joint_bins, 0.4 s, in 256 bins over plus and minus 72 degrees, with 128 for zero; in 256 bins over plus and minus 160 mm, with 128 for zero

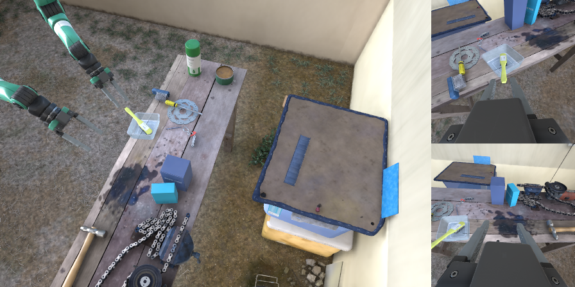R joints 9 -14 116 5 -48 -6, 389 -246 887, 81 -6 -59, -8 -100 0, 63. L joints -36 -5 93 -14 -44 19, 355 -8 801, 66 -27 -70, -38 -92 0, 33. Torso joints 320. Base. Camera 958 -637 1788, -15 48 -86, 95 30 0

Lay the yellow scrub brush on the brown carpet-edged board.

128 128 128 128 128 128 201 130 140 102 129 140 126 85 128 128 128 128
